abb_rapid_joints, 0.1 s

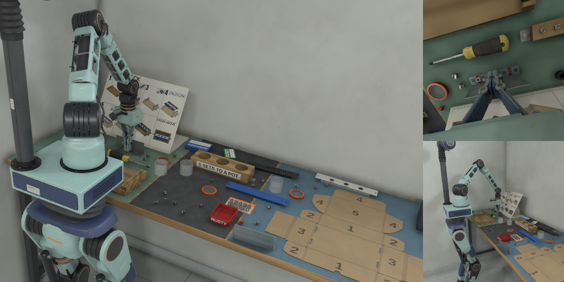R joints -35 47 -23 107 31 33 -9, 481 132 27, -1 -1 -100, -1 100 -1, 0. Torso joints 425. Base. Camera -980 -825 962, 83 32 -45, 40 -91 9
MoveAbsJ [-35.0,46.5,-23.5,107.3,31.5,33.3,-9.4], vmax, fine, tool0;
g_MoveTo 0.0;
Set_torso [425.2];
Set_base [0.0,0.0,0.0];

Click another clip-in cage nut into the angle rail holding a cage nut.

MoveAbsJ [-34.2,48.2,-22.6,106.5,32.0,32.4,-9.8], vmax, fine, tool0;
g_MoveTo 0.4;
